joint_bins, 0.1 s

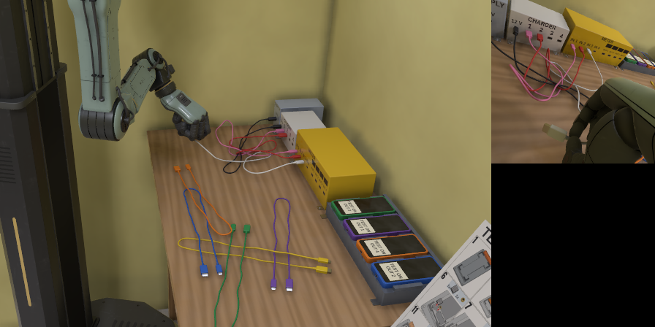R joints -89 -8 107 -37 -101 101, 212 330 52, 1 11 -99, 96 -29 -2, 0, tips 22 48 129, 25 64 131, 8 53 82, -13 49 73. Torso joints 761. Base. Camera 520 -1156 830, -8 87 -49, 99 12 5

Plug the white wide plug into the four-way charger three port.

138 127 137 131 126 126 0 128 127 129 128 129 128 128 128 127 128 128 128 128 128 128 128
